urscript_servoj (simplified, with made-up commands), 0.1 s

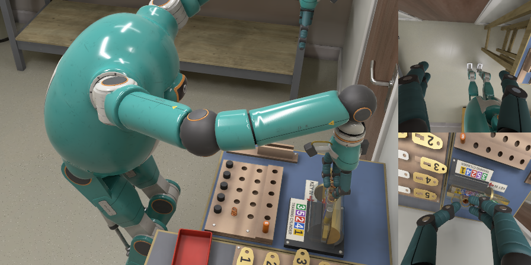R joints 120 66 -78 56 102 -104 -90, 609 -347 149, -1 3 -100, -31 95 3, 14, tips 0 -16 146, 12 15 146, -12 15 147. L joints 129 72 -75 91 -67 106 -38, 495 223 203, 0 0 -100, 0 -100 0, 126, tips 0 75 145, 12 -74 147, -12 -74 147. Torso joints 415. Base. Camera 492 -1180 974, -17 74 -65, 98 22 0
right: servoj([2.1020, 1.1600, -1.3676, 0.9802, 1.7839, -1.8172, -1.5758])
right: rq_move(226)
right: set_thumb([0.000, -0.016, 0.146])
right: set_index([0.012, 0.015, 0.146])
right: set_middle([-0.012, 0.015, 0.147])
left: servoj([2.2554, 1.2549, -1.3139, 1.5909, -1.1629, 1.8568, -0.6670])
left: rq_move(0)
left: set_thumb([0.000, 0.075, 0.145])
left: set_index([0.012, -0.074, 0.147])
left: set_middle([-0.012, -0.074, 0.147])
set_torso([0.415])
set_base([0.000, 0.000, 0.0000])

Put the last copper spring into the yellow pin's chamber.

right: servoj([2.1114, 1.1751, -1.3612, 1.0028, 1.7873, -1.8310, -1.5631])
left: servoj([2.2556, 1.2555, -1.3136, 1.5918, -1.1626, 1.8568, -0.6665])
